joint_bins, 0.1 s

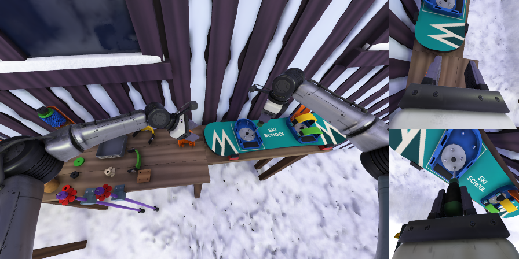R joints 84 53 -79 87 86 -96 164, 577 -359 221, 0 0 -100, 77 -64 0, 29. L joints 87 27 -95 95 109 -44 -32, 537 -35 207, 0 -71 -71, -100 0 0, 50. Torso joints 303. Base. Head -6 55. Camera 232 -8 662, 57 -6 -82, -11 -99 0

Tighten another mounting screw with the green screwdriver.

129 128 129 128 128 127 125 1 128 128 128 128 128 128 128 136 128 128 128 128 128 128
